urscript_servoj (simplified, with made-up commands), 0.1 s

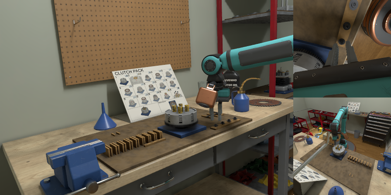R joints -11 -7 106 0 80 -103, 578 102 61, 0 -1 -100, -91 -41 0, 20. Camera 3 968 361, 75 -64 -19, -66 -75 -8
servoj([-0.1970, -0.1152, 1.8576, -0.0053, 1.3976, -1.7950])
rq_move(209)

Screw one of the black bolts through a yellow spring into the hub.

servoj([-0.1935, -0.1122, 1.8752, 0.0030, 1.3753, -1.8088])
